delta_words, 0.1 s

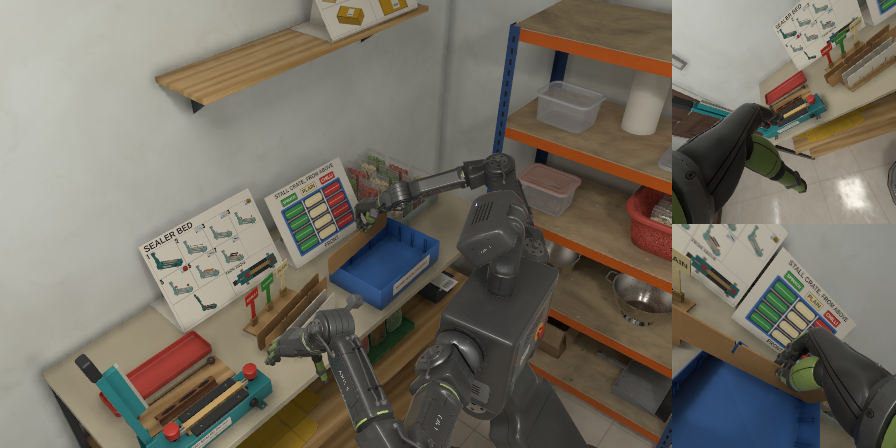R 49 1186 1557, -9 99 9, -76 -13 64, 0, tips 15 41 124, 24 52 126, 5 53 124, -10 38 59, -21 39 56. L -110 1016 851, 0 100 0, 82 0 -58, 96, tips 15 12 123, 21 -106 124, 4 -106 125, -13 -107 122, -28 -104 102. Base. Camera 1361, -2 60 80, 100 4 0

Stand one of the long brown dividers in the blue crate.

R right 33 away 28 cw 1t506536479i494480490m499483489r500500500l501500500 L right 0 B500500500
